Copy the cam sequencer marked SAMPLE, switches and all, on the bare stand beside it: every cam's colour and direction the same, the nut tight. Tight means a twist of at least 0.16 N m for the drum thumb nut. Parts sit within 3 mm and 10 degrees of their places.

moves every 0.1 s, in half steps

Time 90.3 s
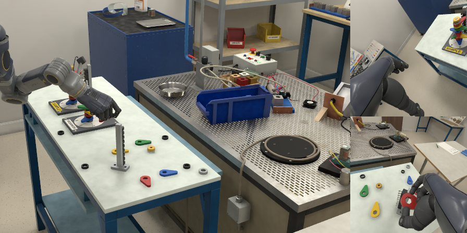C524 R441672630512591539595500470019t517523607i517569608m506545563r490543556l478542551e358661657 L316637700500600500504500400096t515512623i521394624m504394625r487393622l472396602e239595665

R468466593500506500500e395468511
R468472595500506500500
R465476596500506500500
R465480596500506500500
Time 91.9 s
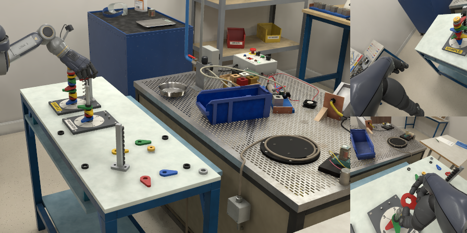C524 R412670714521591535586500449019t517523607i517569608m506545563r489543556l478542551e324647656 L316637700500600500504500400096t515512623i521394624m504394625r487393622l472396602e239595665

R489522534
R494512515500502500500
Rt499503498i501495498
R499498498t499502499i500497499m500500501l500500501
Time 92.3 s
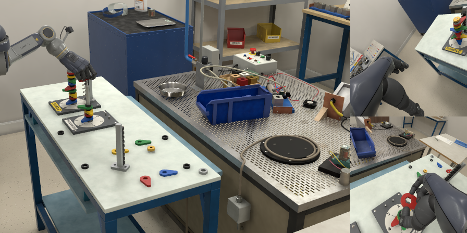C524 R411672718522591534585500448019t517523607i517569608m506545563r489543556l478542551e326647657 L316637700500600500504500400096t515512623i521394624m504394625r487393622l472396602e239595665

Rm500500502r500500501l501499501
R499500498l501499502
R499510496500496500500t500501499i501496499m500500502r500499502
R500520494500492500500e494508492
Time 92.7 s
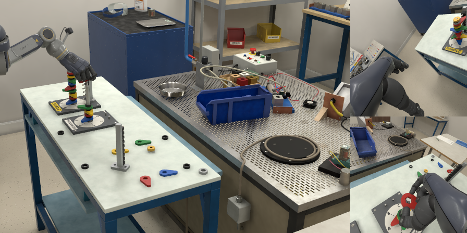C524 R411674717521591535586500449019t517523607i517569608m506545565r490542558l478541553e326648657 L316637700500600500504500400096t515512623i521394624m504394625r487393622l472396602e239595665

R500524494
R497524495
R499522498
R499518498
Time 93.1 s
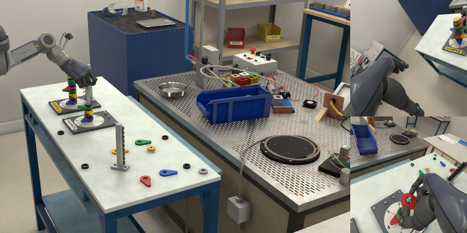C524 R411679717520591535587500451019t517523607i517569608m506545565r490542558l478541553e325650655 L316637700500600500504500400096t515512623i521394624m504394625r487393622l472396602e239595665

R501520498
R499524498
R499534498
R499544498
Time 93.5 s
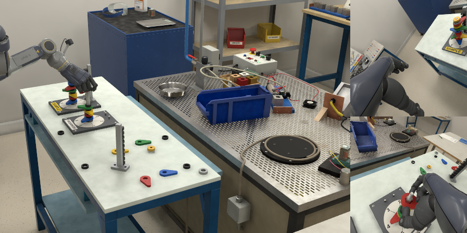C524 R411686717520591535587500451019t517523606i517569608m506545565r490542558l478541553e326653653 L316637700500600500504500400096t515512623i521394624m504394625r487393622l472396602e239595665

R501552498e507516491
R501558498
R499552498
R499540498
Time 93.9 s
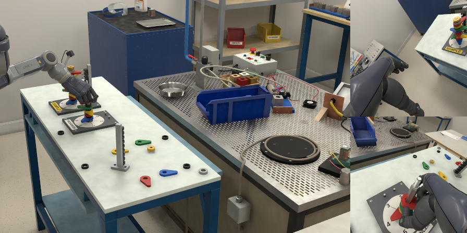C524 R411698717520591535587500451019t517523606i517569608m506545565r490542559l478541553e327658651 L316637700500600500504500400096t515512623i521394624m504394625r487393622l472396602e239595665

R499524498
R499512498
hold
hold
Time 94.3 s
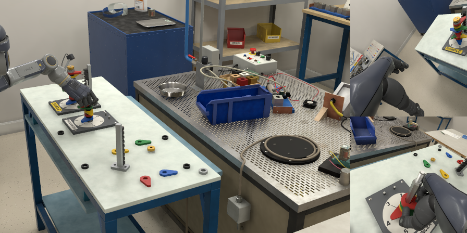C524 R411700717520591535587500451019t517523606i517569608m506545565r490542559l478541553e328659650 L316637700500600500504500400096t515512623i521394624m504394625r487393622l472396602e239595665

Ri500497499
R501500498t500501500i500499500
Rt500499500i500501500
R497496495t500497500i500502500
